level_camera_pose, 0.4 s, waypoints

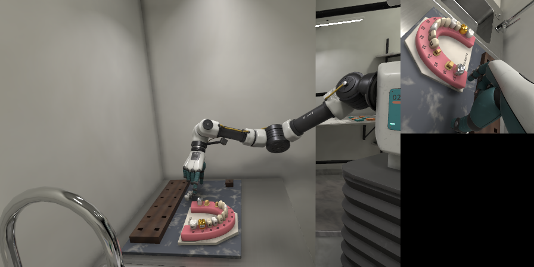R -44 390 898, -8 100 2, -28 0 -96, 54, tips 15 0 124, 15 94 125, 6 44 74, -10 40 66, -21 39 60. Base. Camera 486, -2 19 98, 100 9 0
R489598474492600502472500404054t500500500i500500500m500500500r500500500l500500500 B500500500

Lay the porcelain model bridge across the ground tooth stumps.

R477607494484598507462500407053t500501500
